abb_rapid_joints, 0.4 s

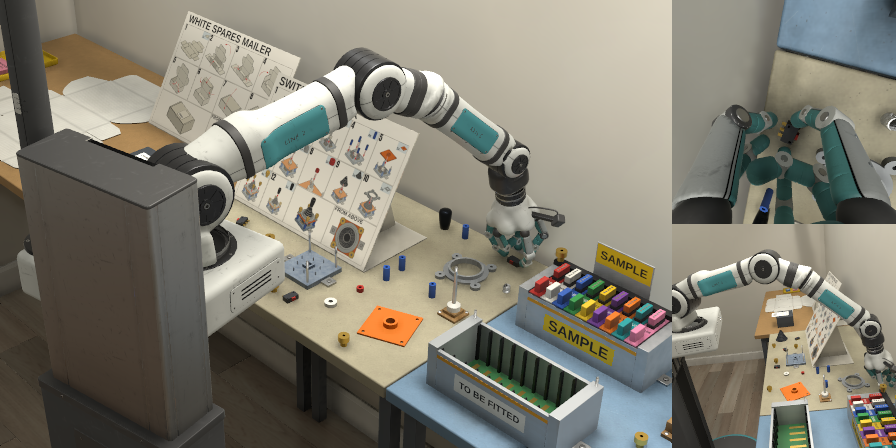R joints 19 69 61 2 36 -150, 760 -233 823, 23 -6 -97, -61 77 -19, 33, tips 0 -26 147, 25 -8 146, -12 -17 93, -15 22 146, -25 -8 146. Torso joints 746. Base. Camera -980 -1042 2034, 69 50 -52, 59 -81 0
MoveAbsJ [18.8,69.3,61.2,1.7,35.7,-149.6], vmax, fine, tool0;
g_MoveTo 32.8;
Set_thumb [0.0,-26.2,146.8];
Set_index [25.2,-8.1,146.4];
Set_middle [-12.0,-16.6,93.1];
Set_ring [-15.3,21.5,146.3];
Set_little [-25.2,-8.1,146.4];
Set_torso [746.0];
Set_base [0.0,0.0,0.0];

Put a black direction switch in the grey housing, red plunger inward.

MoveAbsJ [18.8,70.0,60.4,1.8,35.7,-149.6], vmax, fine, tool0;
g_MoveTo 33.1;
Set_index [25.0,-8.1,146.3];
Set_middle [-11.9,-16.6,93.1];
Set_ring [-15.3,21.7,146.3];
Set_little [-25.0,-8.1,146.3];
